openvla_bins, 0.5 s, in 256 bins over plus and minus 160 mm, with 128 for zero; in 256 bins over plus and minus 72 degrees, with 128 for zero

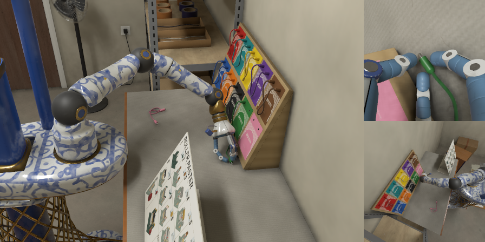R 191 145 1443, 24 96 -10, -26 16 95, 21, tips 0 -19 146, 17 7 146, -16 7 146. Base. Camera 963, -1 -82 -57

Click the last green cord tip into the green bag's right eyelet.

129 131 129 128 128 129 50 128 128 128 128 133 129 127 133 129 128 128 128
